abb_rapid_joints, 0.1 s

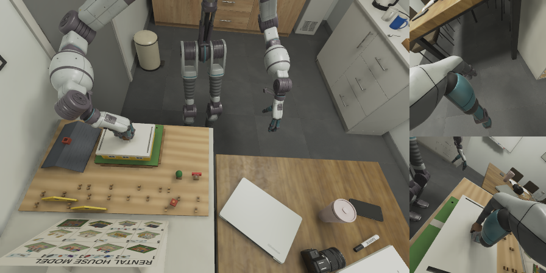R joints -1 56 6 103 92 -77 -70, 452 -463 872, 0 2 -100, 28 96 2, 9, tips 21 38 153, 23 79 155, 9 55 79. L joints -25 28 6 109 29 -46 6, 304 390 620, -14 -9 -99, -99 -3 15, 119, tips 22 14 152, 30 -130 154, 6 -130 154. Torso joints 556. Base. Camera 964 -267 1661, -49 17 -85, 20 98 8
T_ROB_R: MoveAbsJ [-1.2,56.0,6.2,102.8,91.8,-77.4,-70.4], vmax, fine, tool0;
T_ROB_R: g_MoveTo 9.2;
T_ROB_R: Set_thumb [21.4,37.6,152.8];
T_ROB_R: Set_index [23.2,79.1,154.9];
T_ROB_R: Set_middle [8.7,55.2,78.5];
T_ROB_L: MoveAbsJ [-25.1,27.9,6.1,108.9,29.1,-45.7,6.5], vmax, fine, tool0;
T_ROB_L: g_MoveTo 119.0;
T_ROB_L: Set_thumb [21.5,13.6,151.9];
T_ROB_L: Set_index [29.9,-129.6,153.6];
T_ROB_L: Set_middle [5.8,-130.1,154.5];
Set_torso [555.8];
Set_base [0.0,0.0,0.0];

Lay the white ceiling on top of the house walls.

T_ROB_R: g_MoveTo 12.5;
T_ROB_R: Set_thumb [21.4,35.5,153.0];
T_ROB_R: Set_index [23.1,81.6,155.0];
T_ROB_R: Set_middle [8.7,55.3,78.5];
